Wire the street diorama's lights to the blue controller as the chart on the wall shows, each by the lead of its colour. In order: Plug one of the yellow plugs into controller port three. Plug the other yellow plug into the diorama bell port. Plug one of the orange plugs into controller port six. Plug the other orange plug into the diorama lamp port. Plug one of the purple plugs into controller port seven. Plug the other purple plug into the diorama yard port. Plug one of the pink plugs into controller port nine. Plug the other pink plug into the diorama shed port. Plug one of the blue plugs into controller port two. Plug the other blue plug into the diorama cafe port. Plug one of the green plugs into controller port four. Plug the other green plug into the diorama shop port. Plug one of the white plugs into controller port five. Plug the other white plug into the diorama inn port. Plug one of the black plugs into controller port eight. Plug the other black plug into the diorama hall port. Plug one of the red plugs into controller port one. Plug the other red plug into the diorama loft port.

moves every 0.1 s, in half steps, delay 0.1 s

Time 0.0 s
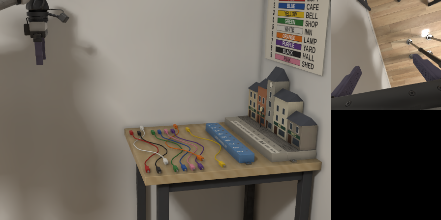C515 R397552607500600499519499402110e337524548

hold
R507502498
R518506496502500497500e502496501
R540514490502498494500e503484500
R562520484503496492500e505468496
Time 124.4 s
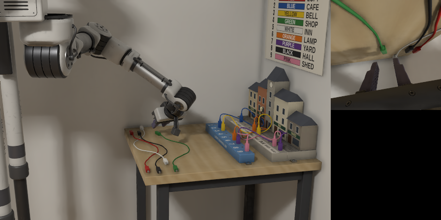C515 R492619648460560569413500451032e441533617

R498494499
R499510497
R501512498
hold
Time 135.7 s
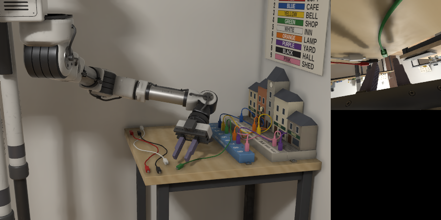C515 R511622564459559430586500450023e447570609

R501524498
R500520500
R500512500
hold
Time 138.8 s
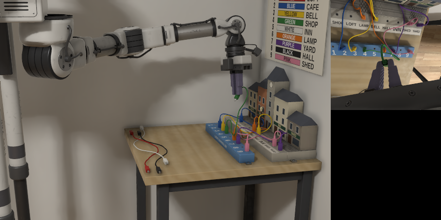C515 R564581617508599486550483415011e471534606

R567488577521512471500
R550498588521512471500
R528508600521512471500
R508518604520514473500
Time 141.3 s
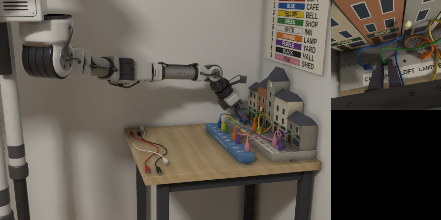C515 R577616656559580513521501402011e463559607

hold
R500530500
hold
hold
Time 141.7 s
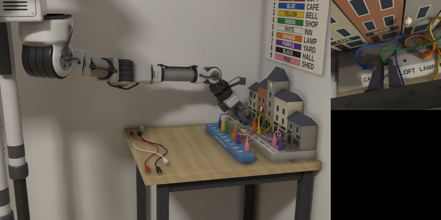C515 R577617656560579513521501402011e463560607

R500512500
R500504500498500503510
R499502502
hold
hold
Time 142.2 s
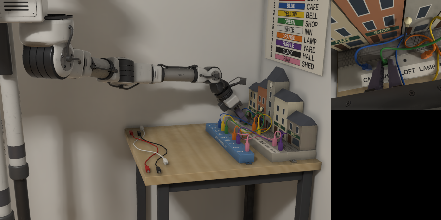C515 R577617656559580513521500402014e463560607

R498494499
R482472495
R462450492499498502500e444474530
R441432488487488508500e438458533
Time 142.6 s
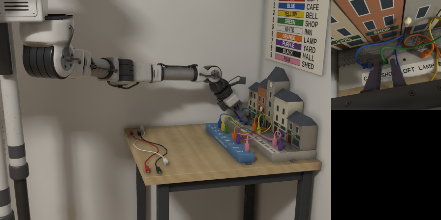C515 R576616656559580513521500402021e461559608

R425428479473478518511e446452527
R411442475466472523500e447456523
R403464470462470525500e447466518
R400484459459470526500e450478515
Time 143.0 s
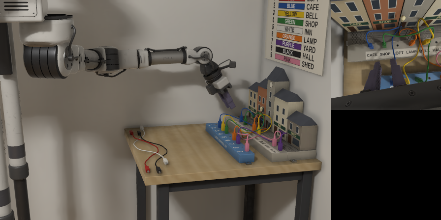C515 R560602652548587507535488407023e448550614

R406496443459468526500e447488511
R420508426459468526500
R433514413459468526500
R440516406459468526500
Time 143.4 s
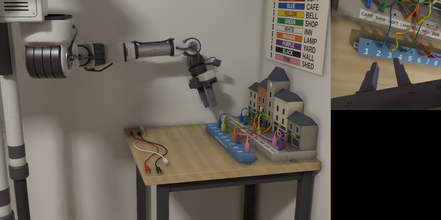C515 R541600641532594491559472424032e437547617

R442516402458468527500e471514500
R442516402458468527500e469516499
R443516405459468526500e463524497
R444518406457468525500e460530495
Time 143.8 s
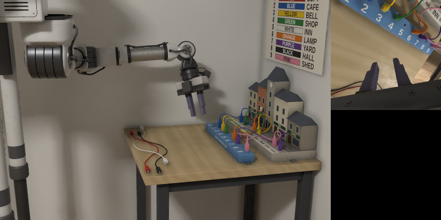C515 R528603621519593469580467450032e429550617

R444518406457468525500
R444516406459470526500
R444516406459470526500
R446522407459468526500e446546481
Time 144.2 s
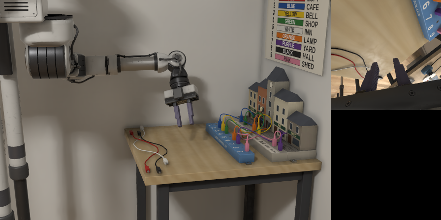C515 R516607601513584447594473480032e420558616

R448526411459468526500e442548476
R452538420460468524500e445554471
R458548432464472522500
R472544451473480516500
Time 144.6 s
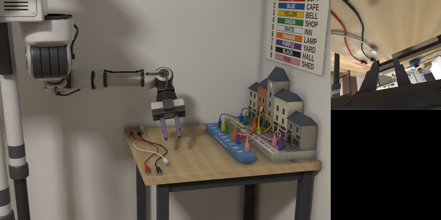C515 R505613582513568428599490509032e408568611

R484532470485488509500
R493516486
R496506495
hold
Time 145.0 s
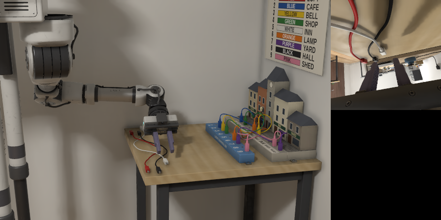C515 R500620575516559421598500520032e402575606

hold
R500508500500498500487
R499518497502496501500
R499524497
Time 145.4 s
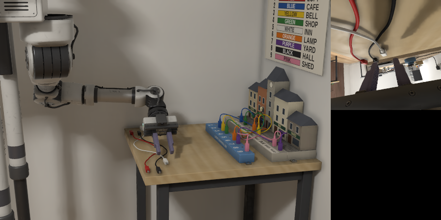C515 R500621575517559421598500521032e402576606

R501522498502498501500
R500522500
R500520500500498500500
R500512500
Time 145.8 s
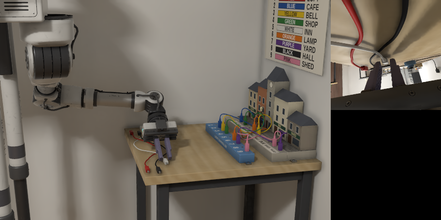C515 R500626574518560422597500522019e402578605

hold
hold
R500500500500500500481
hold
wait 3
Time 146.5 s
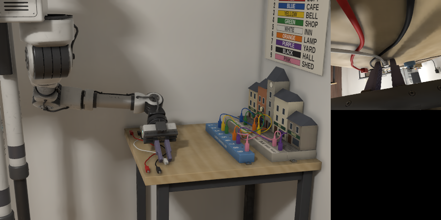C515 R500627574518560422597500523016e401578604

hold
hold
hold
R500468500504502498500
R500434500508506496500e495462518
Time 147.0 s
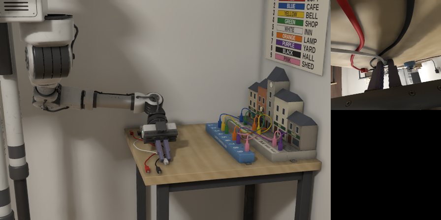C515 R500626574518560422597500523011e401578604

R497408493514512493500e494446524
R492396483517516489500e493442522
R482394469519516489500
R475398457520516487500
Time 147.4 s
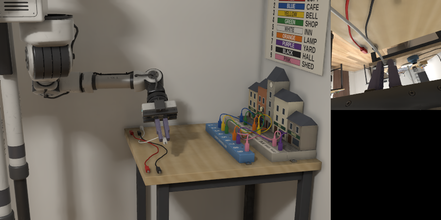C515 R499606572515567428599492513011e400568609

R472402451519518486500
R472404448518518488500
R470404447519518489500e496440514
R470404447519518489500e503434514
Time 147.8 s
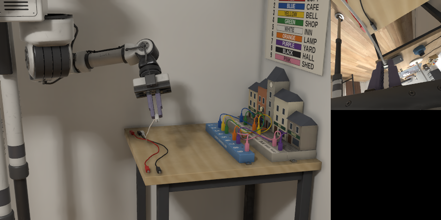C515 R493584561514576437598481499011e397557611

R470404447518518488500e507436512
R475406450518518488500e514436512
R498412463520516487500e535430516
R528420480520518487500e560428518
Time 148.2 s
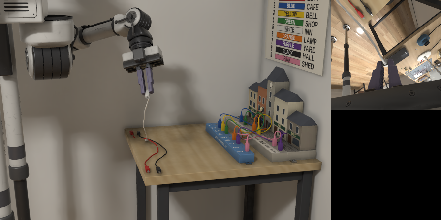C515 R487564551514584448595474483011e398542614

R565452507518518488500e579450518
R592482532518518488500e586468516
R605500545518516488500e587476509
R605502545520516487500
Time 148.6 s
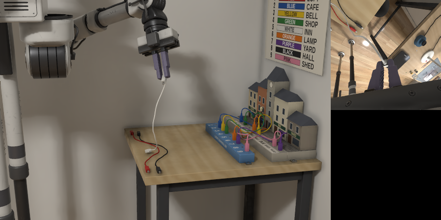C515 R502555553515589458589469466011e414531617

R605502545522516485500
R605502545522516485500
R605504545522516485500e575480492
R603504546520516487500e571484490
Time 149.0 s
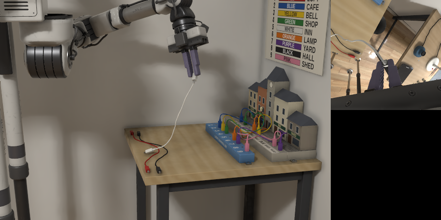C515 R524556562519593469580467451011e432527617

R603502546520516487500e568486487
R602504545522516485500e568490485
R602504545522516485500e564490482
R602506545522516485500e564492480
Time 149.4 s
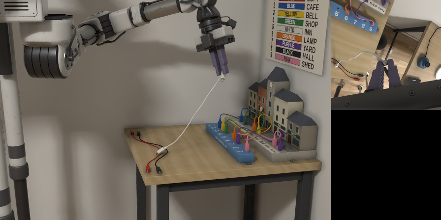C515 R546556571525595481570468436011e447523614

R600508549522516485500e562498479
R591516555520516487500e551502481
R556534568520518487500
R519554580522518485500
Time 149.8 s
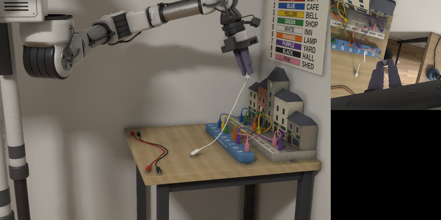C515 R566559582532594491558473424011e460522610

R489566586522516485500
R473568581520516487500e437538526
R468568577520516487500e430534523
R467568576520516487500e427540519
